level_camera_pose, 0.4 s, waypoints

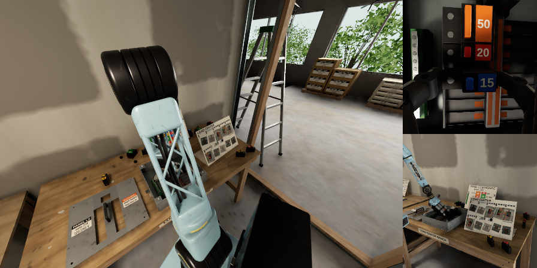R -229 733 582, -12 93 34, 82 -10 57, 69, tips 0 -47 176, 30 105 172, 0 45 178, -30 95 176. Base. Camera 836, 0 56 83, 100 0 0
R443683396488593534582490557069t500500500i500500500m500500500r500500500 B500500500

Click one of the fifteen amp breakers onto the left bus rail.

R441684397489593534581489557054t500528493i500504497m500456486
